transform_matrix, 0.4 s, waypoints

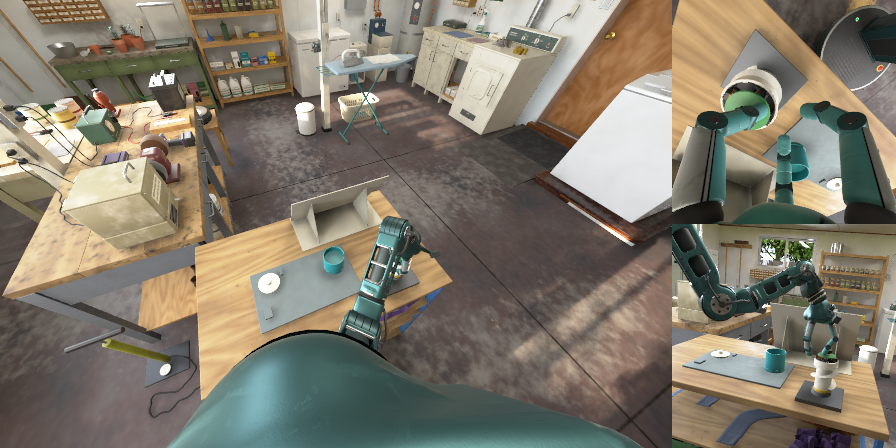R 417 -326 1023, -1 0 -100, -30 95 0, 45, tips 0 -31 153, 26 15 153, -26 15 152. Base. Camera 99 -22 1713, 61 -16 -78, -26 -97 0
matrix: -0.954 -0.300 -0.008 0.417 -0.300 0.954 -0.002 -0.326 0.008 0.001 -1.000 1.023; gripper: 0.045; thumb: 0.000 -0.031 0.153; index: 0.026 0.015 0.153; middle: -0.026 0.015 0.152
base: 0.000 0.000 0.000

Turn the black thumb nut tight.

matrix: -0.949 -0.314 -0.002 0.452 -0.314 0.949 0.001 -0.326 0.002 0.001 -1.000 1.023; gripper: 0.042; thumb: 0.000 -0.029 0.152; index: 0.026 0.016 0.152; middle: -0.027 0.015 0.152
base: 0.000 0.000 0.003
